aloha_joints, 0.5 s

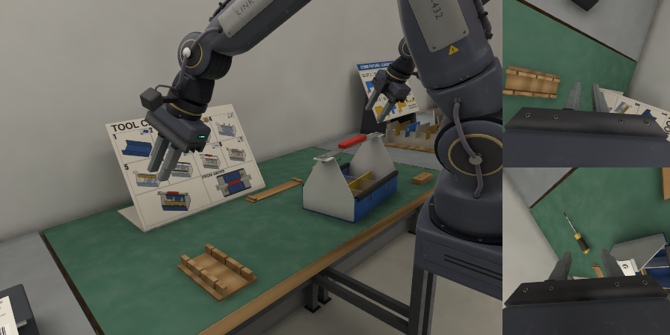R joints -49 17 -51 118 -19 22 -58, 482 -220 1068, 50 -2 -87, -82 30 -48, 54. L joints 13 16 -22 95 -23 30 -95, 479 525 1068, 39 31 -87, 87 18 46, 19. Torso joints 576. Base. Camera -103 781 1253, 74 -60 -30, -65 -76 -6
[0.222, 0.286, -0.382, 1.664, -0.399, 0.516, -1.659, 0.18, -0.863, 0.305, -0.883, 2.054, -0.335, 0.381, -1.008, 0.49, 0.576, 0.000, 0.000, 0.000]

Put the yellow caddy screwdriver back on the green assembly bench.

done
